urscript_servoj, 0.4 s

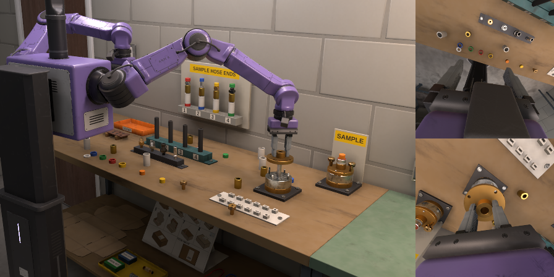R joints 130 31 -46 69 41 -69 -80, 410 -676 149, 0 0 -100, -59 81 0, 35. L joints 129 21 78 110 95 98 -127, 359 -4 307, 0 0 -100, 0 -100 0, 94. Torso joints 779. Base. Camera -957 -1215 646, 81 50 -30, 53 -85 2
servoj([2.2636, 0.5429, -0.8009, 1.2035, 0.7161, -1.1995, -1.4022]) # right
rq_move(161) # right
servoj([2.2476, 0.3697, 1.3689, 1.9239, 1.6599, 1.7171, -2.2224]) # left
rq_move(0) # left
set_torso([0.779])
set_base([0.000, 0.000, 0.0000])

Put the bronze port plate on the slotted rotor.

servoj([2.2546, 0.5458, -0.7954, 1.2099, 0.7138, -1.1804, -1.4124]) # right
rq_move(189) # right
servoj([2.2481, 0.3720, 1.3695, 1.9273, 1.6600, 1.7166, -2.2211]) # left
set_base([0.000, 0.000, -0.0001])
